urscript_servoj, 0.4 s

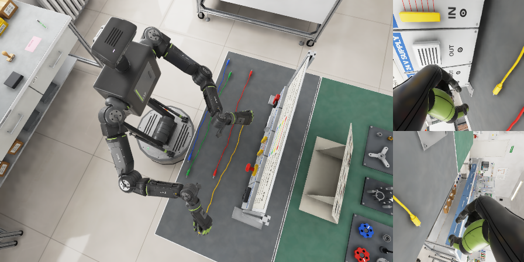R joints 43 50 -33 81 6 -72 4, 586 -550 114, -2 -76 -64, 100 -5 3, 15, tips 15 26 124, 15 68 125, 6 43 74, -10 40 66, -21 39 60. L joints 59 -2 -59 67 -13 -101 20, 614 93 108, 6 76 -65, -100 7 -2, 15, tips 15 -26 124, 15 -67 125, 6 -44 74, -10 -40 66, -22 -39 60. Torso joints 440. Base. Camera 605 -412 1290, -17 26 -95, 93 36 -7
servoj([0.7513, 0.8736, -0.5813, 1.4205, 0.0976, -1.2523, 0.0631]) # right
rq_move(216) # right
set_thumb([0.015, 0.026, 0.124]) # right
set_index([0.015, 0.068, 0.125]) # right
set_middle([0.006, 0.043, 0.074]) # right
set_ring([-0.010, 0.040, 0.066]) # right
set_little([-0.021, 0.039, 0.060]) # right
servoj([1.0310, -0.0304, -1.0268, 1.1690, -0.2270, -1.7706, 0.3516]) # left
rq_move(216) # left
set_thumb([0.015, -0.026, 0.124]) # left
set_index([0.015, -0.067, 0.125]) # left
set_middle([0.006, -0.044, 0.074]) # left
set_ring([-0.010, -0.040, 0.066]) # left
set_little([-0.022, -0.039, 0.060]) # left
set_torso([0.440])
set_base([0.000, 0.000, 0.0000])

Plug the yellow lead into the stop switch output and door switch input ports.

servoj([0.6766, 0.8300, -0.6018, 1.3544, 0.0119, -1.1656, 0.1652]) # right
set_index([0.016, 0.068, 0.125]) # right
set_middle([0.006, 0.043, 0.075]) # right
servoj([1.0255, -0.0203, -1.1674, 1.0649, -0.1425, -1.6887, 0.5019]) # left
rq_move(215) # left
set_index([0.016, -0.068, 0.125]) # left
set_middle([0.006, -0.044, 0.075]) # left
set_little([-0.021, -0.039, 0.060]) # left
set_base([0.000, 0.000, 0.0001])
